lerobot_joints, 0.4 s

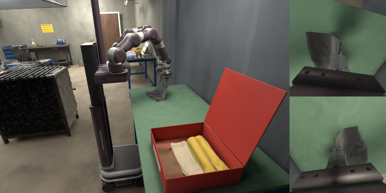R joints -29 56 12 81 0 30 -64, 465 36 129, 0 1 -100, -100 -5 0, 3. L joints 2 43 25 91 0 20 -90, 457 205 128, -1 0 -100, 100 5 -1, 3. Torso joints 881. Base. Camera 107 -1323 631, 11 91 -40, 99 -13 -4
{"right_j1.pos": -29.0, "right_j2.pos": 56.2, "right_j3.pos": 12.0, "right_j4.pos": 81.2, "right_j5.pos": 0.5, "right_j6.pos": 30.5, "right_j7.pos": -64.1, "right_grip.pos": 3, "left_j1.pos": 2.3, "left_j2.pos": 43.2, "left_j3.pos": 25.5, "left_j4.pos": 91.1, "left_j5.pos": 0.2, "left_j6.pos": 20.4, "left_j7.pos": -89.5, "left_grip.pos": 3, "t1.pos": 880.7, "forward.pos": 0.0, "left.pos": 0.0, "turn_left.pos": 0.0}

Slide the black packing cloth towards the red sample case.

{"right_j1.pos": -33.1, "right_j2.pos": 43.9, "right_j3.pos": 13.6, "right_j4.pos": 92.1, "right_j5.pos": 0.6, "right_j6.pos": 31.0, "right_j7.pos": -58.9, "right_grip.pos": 0, "left_j1.pos": 4.0, "left_j2.pos": 29.8, "left_j3.pos": 26.9, "left_j4.pos": 103.2, "left_j5.pos": -0.6, "left_j6.pos": 20.6, "left_j7.pos": -91.8, "left_grip.pos": 0, "t1.pos": 880.7, "forward.pos": 0.0, "left.pos": 0.2, "turn_left.pos": 0.0}
